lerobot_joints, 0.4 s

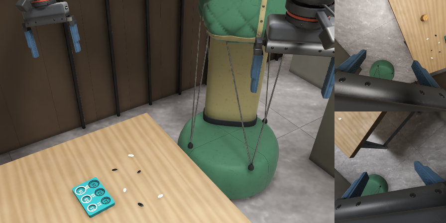R joints 20 88 -11 119 95 -83 22, 616 -542 164, 22 17 -96, 14 -98 -14, 110. L joints 98 22 -81 76 -86 103 -125, 897 25 280, 0 0 -100, 0 -100 0, 110. Torso joints 550. Camera 1439 -107 611, -79 -12 -60, -15 99 0
{"right_j1.pos": 20.3, "right_j2.pos": 87.8, "right_j3.pos": -10.5, "right_j4.pos": 118.6, "right_j5.pos": 95.0, "right_j6.pos": -83.4, "right_j7.pos": 22.2, "right_grip.pos": 100, "left_j1.pos": 97.8, "left_j2.pos": 21.5, "left_j3.pos": -80.6, "left_j4.pos": 75.8, "left_j5.pos": -86.1, "left_j6.pos": 103.4, "left_j7.pos": -124.7, "left_grip.pos": 100, "t1.pos": 549.5}

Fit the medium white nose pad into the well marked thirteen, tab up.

{"right_j1.pos": 27.9, "right_j2.pos": 81.5, "right_j3.pos": -15.0, "right_j4.pos": 119.8, "right_j5.pos": 91.4, "right_j6.pos": -85.5, "right_j7.pos": 21.3, "right_grip.pos": 100, "left_j1.pos": 97.8, "left_j2.pos": 21.6, "left_j3.pos": -80.6, "left_j4.pos": 75.8, "left_j5.pos": -86.1, "left_j6.pos": 103.3, "left_j7.pos": -124.7, "left_grip.pos": 100, "t1.pos": 550.4}
